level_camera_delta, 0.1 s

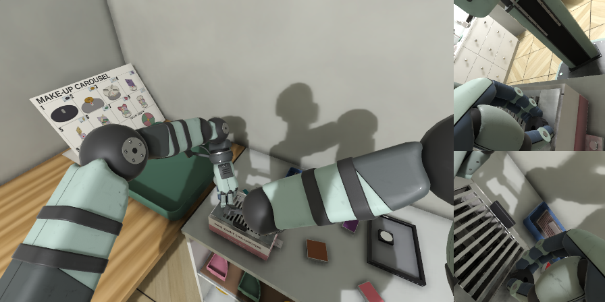R 116 501 304, 0 100 0, 49 0 87, 15, tips 16 28 103, 20 52 104, 5 58 105, -8 36 47. L -8 504 375, 0 100 -1, -33 1 94, 15, tips 19 -27 103, 20 -53 104, 5 -56 105, -9 -36 47. Base. Camera 592, 0 65 76, 100 0 0

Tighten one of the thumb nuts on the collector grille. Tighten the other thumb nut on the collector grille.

R505500497499501500486t500504499i500498500m500496499r500499500 L504499501501500500485t497496499i500501500m500503499r500500500 B500500500
